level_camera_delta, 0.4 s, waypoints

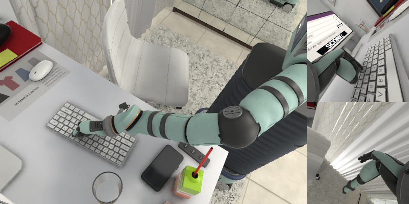R 350 320 1138, 0 100 0, -86 0 50, 81, tips 13 -10 103, 18 89 104, 3 90 105. L -119 691 291, -41 91 -6, 90 42 13, 0, tips 18 -37 68, 15 -40 104, 5 -37 62. Camera 714, 15 83 54, 99 -17 0

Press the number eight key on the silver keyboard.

R500500500 L500502500500500501501t499500500i500500501m500500500
